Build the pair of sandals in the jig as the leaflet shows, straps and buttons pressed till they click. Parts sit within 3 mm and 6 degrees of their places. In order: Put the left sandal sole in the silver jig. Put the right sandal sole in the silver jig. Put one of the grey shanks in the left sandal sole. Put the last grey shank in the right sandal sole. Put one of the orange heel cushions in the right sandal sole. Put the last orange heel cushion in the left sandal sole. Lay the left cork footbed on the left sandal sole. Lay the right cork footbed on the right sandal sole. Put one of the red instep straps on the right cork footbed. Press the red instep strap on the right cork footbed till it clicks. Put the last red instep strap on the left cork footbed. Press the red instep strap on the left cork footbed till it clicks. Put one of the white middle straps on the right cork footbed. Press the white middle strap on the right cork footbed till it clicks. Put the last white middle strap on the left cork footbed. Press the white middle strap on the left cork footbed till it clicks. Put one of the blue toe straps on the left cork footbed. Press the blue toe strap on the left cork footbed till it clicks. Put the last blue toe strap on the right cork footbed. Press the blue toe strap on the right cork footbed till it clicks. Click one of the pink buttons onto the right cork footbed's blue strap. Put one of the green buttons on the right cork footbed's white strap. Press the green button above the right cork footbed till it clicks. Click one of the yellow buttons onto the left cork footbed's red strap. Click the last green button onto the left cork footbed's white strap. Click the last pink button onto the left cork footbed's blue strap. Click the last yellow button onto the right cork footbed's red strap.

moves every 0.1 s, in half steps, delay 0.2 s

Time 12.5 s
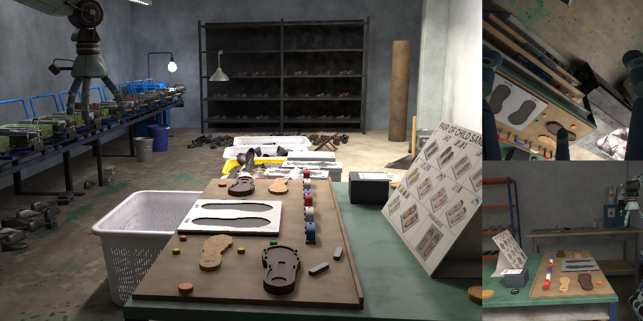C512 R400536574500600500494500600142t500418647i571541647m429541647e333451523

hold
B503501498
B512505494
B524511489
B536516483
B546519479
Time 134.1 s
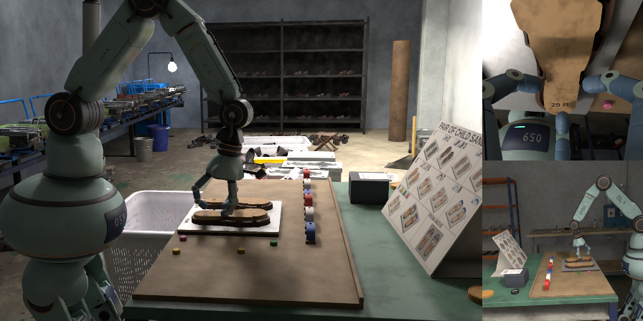C512 R482597545479598500451489413051t500466634i529517635m471517635e447465562

hold
hold
Rt500507498i495497498m505497498
Rt500502499i499499500m501499500
R500502500t500503498i497498499m504498499
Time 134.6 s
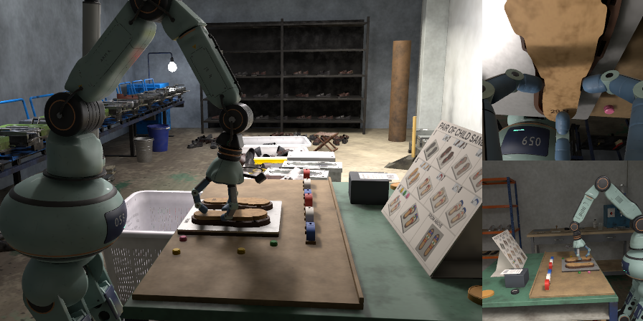C512 R482599546479598500451489413051t500467634i529517635m471517635e448466561

Rt500507500i494497499m507496499
Rt500499500i500500499m500500499
Rt500499500i498499498m501499498
Rt500500499i497497498m501499499
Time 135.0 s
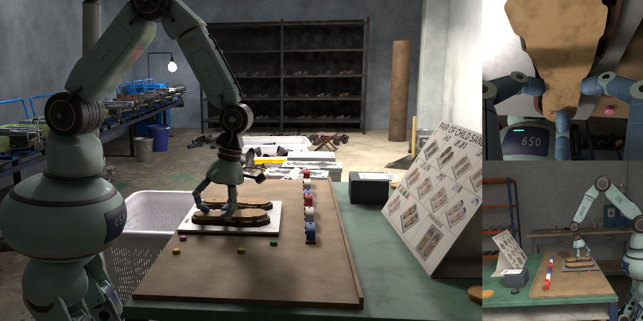C512 R482599546479598500451489413041t500472634i525515634m476514634e448466561

Rt500504498i494495497m506497497
Rt500507497m506497497
hold
Ri495495498
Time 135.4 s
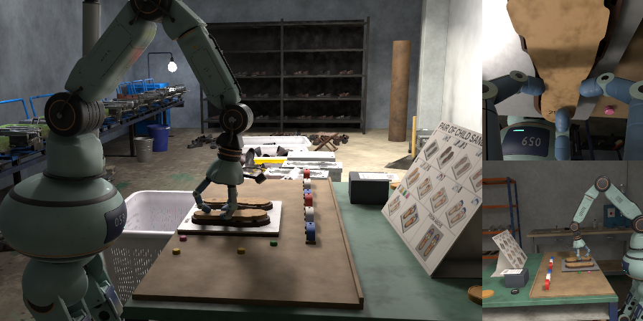C512 R482599546479598500451489413039t500471633i524515632m479512631e448467561

Ri496493498
hold
hold
R500484500
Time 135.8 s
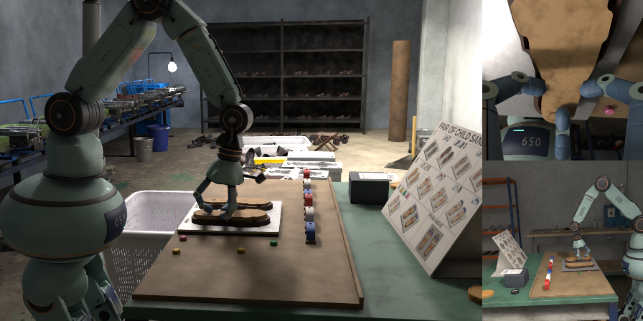C512 R482599546479598500451489413036t500472633i523516633m482511630e448467561

R502470501500502500500
R501476503500508500500
R502492505502510501500
R501508503502508501500
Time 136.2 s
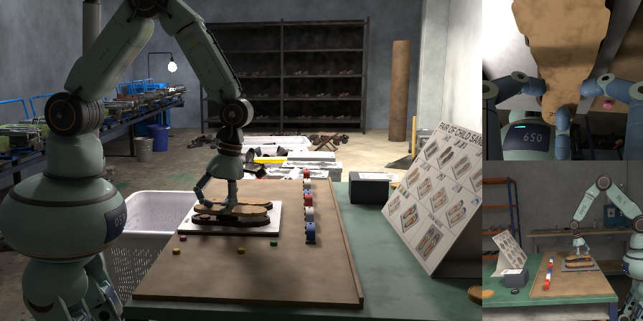C512 R483595546479598500450489414036t500472633i524516633m482511630e446465562

R500520500
R500516500
hold
hold
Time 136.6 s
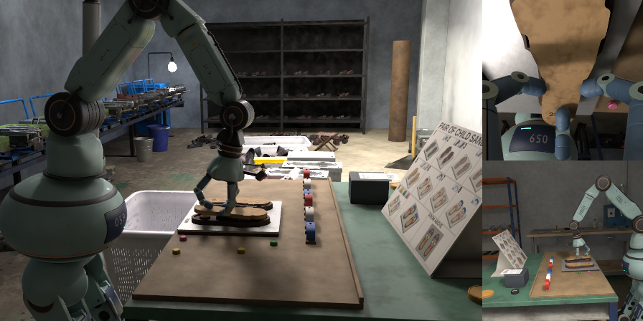C512 R483598546479598502446490416036t500472633i524516633m482511630e447466561

hold
R499504502498500495500i496492497
R497508501497502492500
R497508501496502494500
R500506500
